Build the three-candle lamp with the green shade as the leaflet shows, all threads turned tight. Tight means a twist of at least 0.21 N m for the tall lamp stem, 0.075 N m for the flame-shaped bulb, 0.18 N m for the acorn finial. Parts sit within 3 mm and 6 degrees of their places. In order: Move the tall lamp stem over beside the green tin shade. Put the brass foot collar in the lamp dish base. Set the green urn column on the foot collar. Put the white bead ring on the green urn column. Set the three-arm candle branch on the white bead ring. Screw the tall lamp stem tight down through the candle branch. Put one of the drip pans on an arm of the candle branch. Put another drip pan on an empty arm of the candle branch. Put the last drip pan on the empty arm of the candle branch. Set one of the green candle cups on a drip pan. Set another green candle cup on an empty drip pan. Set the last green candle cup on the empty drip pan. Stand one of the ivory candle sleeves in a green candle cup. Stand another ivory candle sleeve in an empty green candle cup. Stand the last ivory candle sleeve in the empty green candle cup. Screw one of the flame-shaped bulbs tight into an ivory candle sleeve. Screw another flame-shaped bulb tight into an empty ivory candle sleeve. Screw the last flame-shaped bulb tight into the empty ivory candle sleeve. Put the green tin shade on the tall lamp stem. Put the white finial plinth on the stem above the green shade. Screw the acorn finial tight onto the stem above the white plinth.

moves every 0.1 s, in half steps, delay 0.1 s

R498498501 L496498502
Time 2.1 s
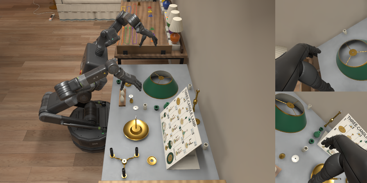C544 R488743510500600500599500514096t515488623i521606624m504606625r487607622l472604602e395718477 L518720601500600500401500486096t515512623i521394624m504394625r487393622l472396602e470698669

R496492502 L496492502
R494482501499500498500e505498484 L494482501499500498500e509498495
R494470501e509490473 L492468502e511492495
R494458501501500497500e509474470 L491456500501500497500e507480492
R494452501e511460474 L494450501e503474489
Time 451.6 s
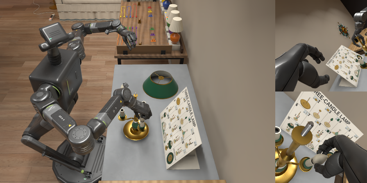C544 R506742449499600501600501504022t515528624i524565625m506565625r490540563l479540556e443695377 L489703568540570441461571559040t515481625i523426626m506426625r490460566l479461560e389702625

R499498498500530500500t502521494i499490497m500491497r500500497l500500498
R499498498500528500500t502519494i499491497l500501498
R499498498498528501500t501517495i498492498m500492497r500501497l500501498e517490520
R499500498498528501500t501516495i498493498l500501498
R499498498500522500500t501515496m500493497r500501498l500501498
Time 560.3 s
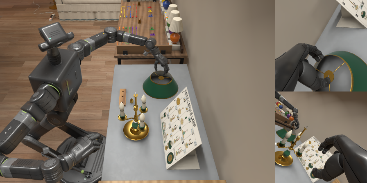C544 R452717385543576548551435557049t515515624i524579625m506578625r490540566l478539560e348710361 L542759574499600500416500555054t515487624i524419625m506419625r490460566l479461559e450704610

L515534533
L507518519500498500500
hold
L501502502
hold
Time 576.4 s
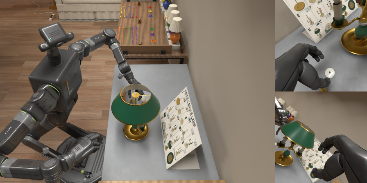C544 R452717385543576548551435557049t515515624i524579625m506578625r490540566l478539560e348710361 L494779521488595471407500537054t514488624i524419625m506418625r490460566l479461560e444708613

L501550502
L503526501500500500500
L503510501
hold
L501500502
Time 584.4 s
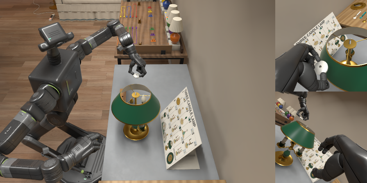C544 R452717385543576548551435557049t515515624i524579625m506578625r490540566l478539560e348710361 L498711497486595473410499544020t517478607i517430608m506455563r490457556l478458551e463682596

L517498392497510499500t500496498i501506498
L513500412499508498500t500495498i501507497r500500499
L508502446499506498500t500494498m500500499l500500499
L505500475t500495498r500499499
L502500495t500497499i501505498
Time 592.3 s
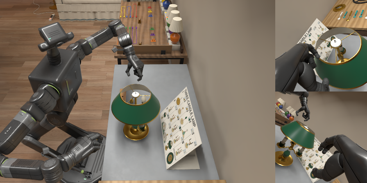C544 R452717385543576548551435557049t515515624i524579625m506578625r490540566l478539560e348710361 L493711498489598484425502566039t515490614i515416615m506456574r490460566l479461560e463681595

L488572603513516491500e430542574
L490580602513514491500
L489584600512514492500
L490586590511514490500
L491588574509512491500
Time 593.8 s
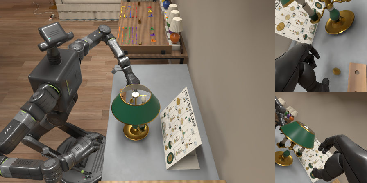C544 R452717385543576548551435557049t515515624i524579625m506578625r490540566l478539560e348710361 L488774534500600500438500579039t515490614i515416615m506456574r490460566l479461560e436703618

L502536499
L503520501
L501508502
hold
hold
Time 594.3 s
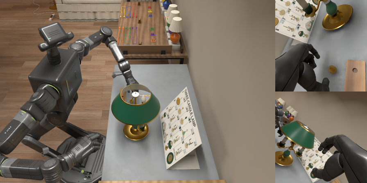C544 R452717385543576548551435557049t515515624i524579625m506578625r490540566l478539560e348710361 L488783535500600500438500579039t515490614i515416615m506456574r490460566l479461560e438706617

hold
hold
L502498499
hold
L502500499
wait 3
Lt500501501i500499502m500500501
Lt501505505i501494506m500499511
Lt502512508i504486509m499490531
Lt499517508i504482507m499462546
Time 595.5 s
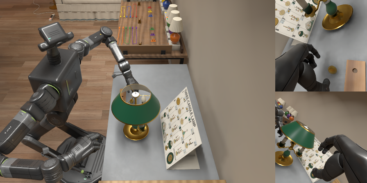C544 R452717385543576548551435557049t515515624i524579625m506578625r490540566l478539560e348710361 L488783534500600500438500579044t516493617i516412620m506456581r490460566l479461560e438706617

Lt499516504i506487503m501441537
Lt500510500i505494500m501456518
Lt500504499m501475502
Li502499500m500489500
hold
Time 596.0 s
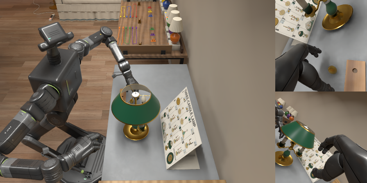C544 R452717385543576548551435557049t515515624i524579625m506578625r490540566l478539560e348710361 L488783534500600500438500579096t516511623i523395625m506401625r490460566l479461560e438706617

hold
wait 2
L499506498t500492502i500505501m500503500
L497512495t500486502i500511501m500508500
L497516495502500499500t500484501i500514501m500511500
L498516496t500488500i500512500m500511500
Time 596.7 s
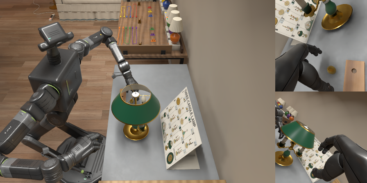C544 R452717385543576548551435557049t515515624i524579625m506578625r490540566l478539560e348710361 L488785534500600500438500579091t515505624i524400625m506397626r490460566l479461560e438707617

L500518500t500490500i500511500m500511500
L503518501t500489500i500511500m500512500
L503518501t500487500i500511500m500512500
L500520500t500489500i500511500m500512500
L500520500i500505500m500512500
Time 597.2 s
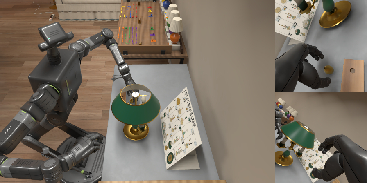C544 R452717385543576548551435557049t515515624i524579625m506578625r490540566l478539560e348710361 L488789533500600500438500579053t515485625i524420626m506416626r490460566l479461560e440709616

L501518502t500498500i500505500m500506500
L501518502t500502500i500501500
L501518502t500496499i500505499m500502499r500500499l500500499
L502514499t500498500i500502500m500502500r500501500
L502510499t500496499i500502499m500503499r500500499
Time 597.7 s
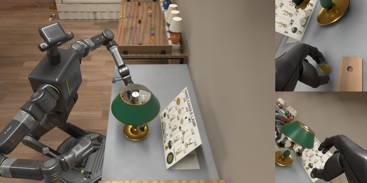C544 R452717385543576548551435557049t515515624i524579625m506578625r490540566l478539560e348710361 L488794533500600500438500579038t515480625i524427625m506426625r490460566l479461560e441711615

Lt499500500i500499500m500501500r500500501l501500500
L501502502
hold
Lt500501500
hold
Lt500496500i500504500m500505500
L502498499500502500500
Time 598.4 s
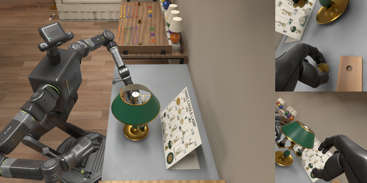C544 R452717385543576548551435557049t515515624i524579625m506578625r490540566l478539560e348710361 L488796533500600500438500579034t515478624i524428625m506428625r490460566l479461559e441712614

Lt500496500i500504500m500505500
L501500502500498500500t500496500i500504500m501505500
L501500502t500496500i500504500m501505500
Lt500496500i500504500m500505500
Lt500501500i500502500m500499500
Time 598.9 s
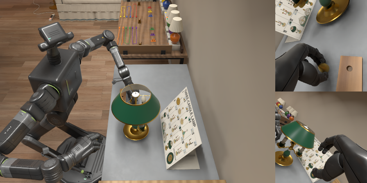C544 R452717385543576548551435557049t515515624i524579625m506578625r490540566l478539560e348710361 L488796533500600501438500578023t515473624i524434625m507436625r490460566l479461559e441712614

Lt501494499m500503499r500500499
Lt501487497i499504499m500505498r500500497l500500498
Lt501485496i499505498m499507497
Lt501489497i499504499m499505498r500500497l501500497
Lt501489497i499506499m500507498r500500497
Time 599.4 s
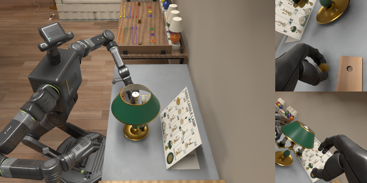C544 R452717385543576548551435557049t515515624i524579625m506578625r490540566l478539560e348710361 L488796533500600501438500578020t515471624i524435625m507436625r490460565l479461558e441712614

L500496500r500500497l501500498
L500490500r500500497l500500498
L501472502
L503452501r500500497l500500498
L503426501e489464513
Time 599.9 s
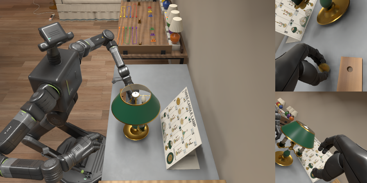C544 R452717385543576548551435557049t515515624i524579625m506578625r490540566l478539560e348710361 L488793533500600501438500578020t515471624i523436626m507437626r490460560l479461554e440711615

L503410501t500487497i499507498m499507497r500499498l500499498
L501398502t501485496m499508497
L500396500t501484495i499508497r499499499l500499499
L501394502r499499499l500499499
L502392499
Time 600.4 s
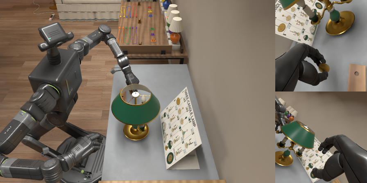C544 R452717385543576548551435557049t515515624i524579625m506578625r490540566l478539560e348710361 L488770533501600501438500578020t515471624i523436626m506437626r490459558l479460552e436703618

L504394491499498503500r500499499l500499499
L505394479499492503500
L510392459500484500500e544472480
L513392442500478500500r500498499e568462461
L515394425501470502500e589450441
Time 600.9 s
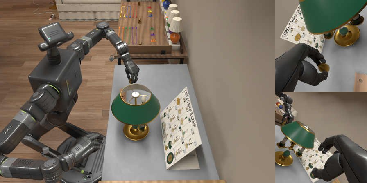C544 R452717385543576548551435557049t515515624i524579625m506578625r490540566l478539560e348710361 L489742529500600500433500574019t515471624i523436625m506437626r490458556l478458551e438696617

L518392412501466502500
L518394408500464500500
L518394408500464500500
L518400408500462500500e568416388
L516410409500462500500e551416386
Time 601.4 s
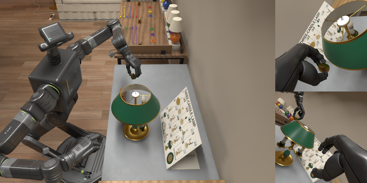C544 R452717385543576548551435557049t515515624i524579625m506578625r490540566l478539560e348710361 L493714507500600501414499551019t515471624i523436625m506437626r490457556l478458551e462680596

L514430409500464500500e539428383
L515454411500464500500e530442383
L516476413499464498500e524458384
L514492418499468498500e515468393
L513510433500474500500
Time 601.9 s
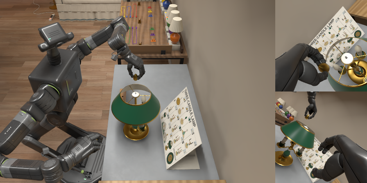C544 R452717385543576548551435557049t515515624i524579625m506578625r490540566l478539560e348710361 L497698482499600501402499520019t515471624i523436625m506437626r490457556l478458551e472663566

L510520450500480500500
L506522472499488498500
L503518489497494499500t500487496i499507498
L502510499t500489497i499505498m500506497
hold
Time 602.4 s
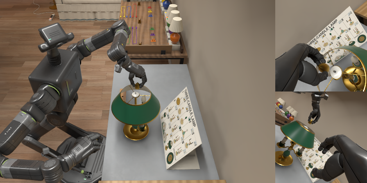C544 R452717385543576548551435557049t515515624i524579625m506578625r490540566l478539560e348710361 L499702470499600500400499504019t515471624i523436625m506437626r490457556l478458551e474662551

Li500505499
L498498501m500506498
hold
hold
hold
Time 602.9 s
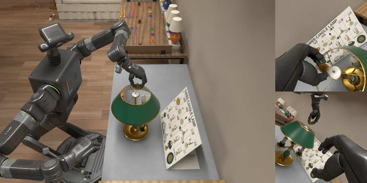C544 R452717385543576548551435557049t515515624i524579625m506578625r490540566l478539560e348710361 L499703470499600500400499504020t514471624i524436625m506437625r490457556l478458551e474662551

L500496504
hold
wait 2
L498500501
L496500500502500499500
L495502498
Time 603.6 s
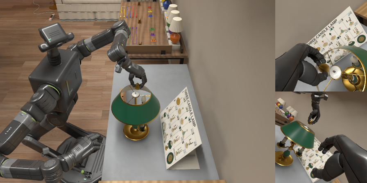C544 R452717385543576548551435557049t515515624i524579625m506578625r490540566l478539560e348710361 L499702470499600500400499504020t514471624i524436625m506437625r490457556l478458551e474662551

L494502496
L494504496499500498500
L495504498
L495506498
L495506498
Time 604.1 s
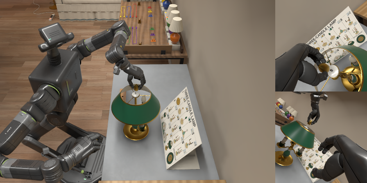C544 R452717385543576548551435557049t515515624i524579625m506578625r490540566l478539560e348710361 L497703469501600501400501504020t514471624i524436625m506437625r490457556l478458551e474662550

L495506498502500499500
L497506499t501488497i498506498
L497506499
L498506501499500498500
L499506503
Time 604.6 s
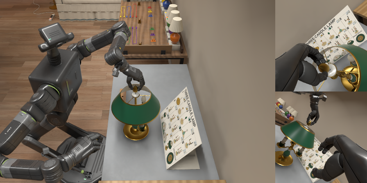C544 R452717385543576548551435557049t515515624i524579625m506578625r490540566l478539560e348710361 L496705468501600501400501504020t514471624i523436625m506437625r490457556l478458551e475662548

hold
L501502502
L501502502
L501504502
hold
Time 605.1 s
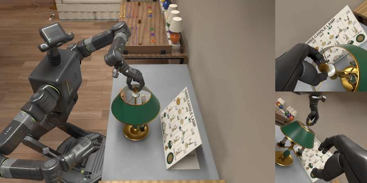C544 R452717385543576548551435557049t515515624i524579625m506578625r490540566l478539560e348710361 L496707468502600501400502504020t514471624i523436625m506437625r490457556l478458551e475663548

L499502503
L499502503
L499502503
hold
L499502503
